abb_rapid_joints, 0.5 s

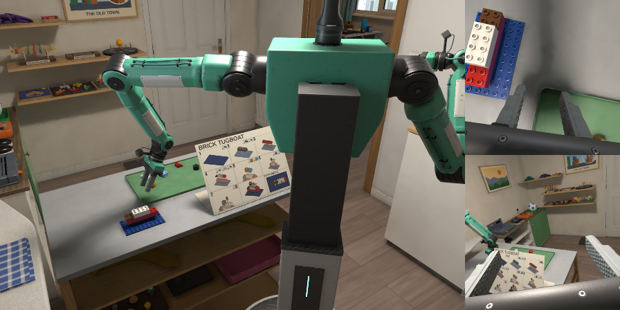R joints 13 32 30 129 -67 84 -26, 428 -289 1396, 34 94 -7, 94 -34 -2, 110. L joints 28 91 -90 101 58 -57 -15, 184 674 897, -33 34 -88, 72 69 -1, 45. Torso joints 856. Base. Camera -1009 79 1700, 87 16 -46, 18 -98 -1
T_ROB_R: MoveAbsJ [13.3,31.9,30.5,128.9,-66.6,84.3,-26.0], vmax, fine, tool0;
T_ROB_R: g_MoveTo 110.0;
T_ROB_L: MoveAbsJ [28.4,91.1,-90.0,101.5,57.9,-56.9,-15.1], vmax, fine, tool0;
T_ROB_L: g_MoveTo 44.6;
Set_torso [855.7];
Set_base [0.0,0.0,0.0];

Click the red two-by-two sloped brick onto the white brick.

T_ROB_R: MoveAbsJ [13.1,31.7,30.6,128.9,-66.6,84.3,-26.2], vmax, fine, tool0;
T_ROB_L: MoveAbsJ [40.1,80.0,-88.5,90.4,64.0,-68.2,-20.7], vmax, fine, tool0;
Set_torso [857.2];
Set_base [0.0,-0.1,0.0];
